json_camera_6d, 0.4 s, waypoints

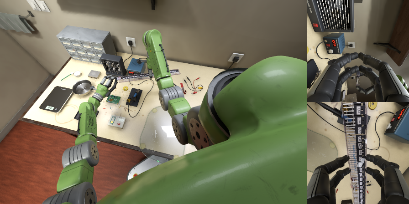R -5 -184 819, 1 49 87, -17 -86 49, 37, tips 18 -27 145, 18 26 145, -18 26 146, -18 -27 146. L -262 -156 808, 43 -79 45, 0 -50 -87, 0, tips 18 7 146, 18 -6 146, -18 -4 144, -18 9 146. Head -32 60. Camera 842, 0 -49 -87
{"right": {"position": [-0.005, -0.184, 0.819], "rotation": [-0.985, 0.152, -0.080, -0.172, -0.857, 0.486], "gripper": 0.037, "thumb": [0.018, -0.027, 0.145], "index": [0.018, 0.026, 0.145], "middle": [-0.018, 0.026, 0.146], "ring": [-0.018, -0.027, 0.146]}, "left": {"position": [-0.262, -0.156, 0.808], "rotation": [-0.905, -0.371, 0.211, 0.001, -0.496, -0.868], "gripper": 0.000, "thumb": [0.018, 0.007, 0.146], "index": [0.018, -0.006, 0.146], "middle": [-0.018, -0.004, 0.144], "ring": [-0.018, 0.009, 0.146]}, "head": [-0.552, 1.052]}

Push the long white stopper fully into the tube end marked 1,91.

{"right": {"position": [-0.007, -0.183, 0.818], "rotation": [-0.985, 0.150, -0.082, -0.171, -0.857, 0.486], "gripper": 0.022, "thumb": [0.018, 0.010, 0.127], "index": [0.018, -0.022, 0.116], "middle": [-0.018, -0.023, 0.116], "ring": [-0.018, 0.023, 0.115]}, "left": {"position": [-0.260, -0.156, 0.808], "rotation": [-0.904, -0.372, 0.212, 0.001, -0.496, -0.868], "gripper": 0.000, "thumb": [0.018, 0.004, 0.145], "index": [0.018, -0.003, 0.145], "middle": [-0.018, -0.004, 0.144], "ring": [-0.018, 0.004, 0.144]}, "head": [-0.553, 1.052]}
